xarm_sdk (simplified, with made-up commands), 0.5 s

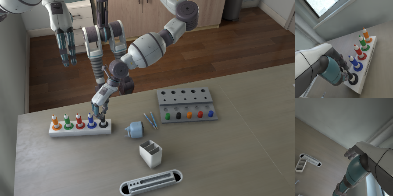R 731 -338 1369, 0 0 -100, 99 -17 0, 119, tips 21 -14 152, 30 130 154, 6 130 155. L 616 -238 873, 5 -5 -100, -48 87 -7, 8, tips 22 -41 153, 34 -69 154, 8 -71 154. Camera 1579 -429 1932, -64 30 -70, 41 91 1
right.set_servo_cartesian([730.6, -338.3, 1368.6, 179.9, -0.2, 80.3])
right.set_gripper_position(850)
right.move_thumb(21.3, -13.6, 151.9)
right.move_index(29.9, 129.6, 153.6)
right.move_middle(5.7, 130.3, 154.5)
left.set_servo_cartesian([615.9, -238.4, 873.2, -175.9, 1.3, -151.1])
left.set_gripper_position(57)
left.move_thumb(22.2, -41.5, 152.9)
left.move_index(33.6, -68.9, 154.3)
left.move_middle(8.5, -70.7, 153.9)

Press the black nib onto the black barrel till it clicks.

right.set_servo_cartesian([730.8, -338.4, 1367.5, 180.0, -0.2, 80.3])
left.set_servo_cartesian([615.5, -238.2, 872.9, -176.1, 1.2, -151.1])
left.set_gripper_position(104)
left.move_thumb(22.0, -37.2, 152.7)
left.move_index(32.7, -73.2, 154.6)
left.move_middle(8.3, -75.6, 154.0)
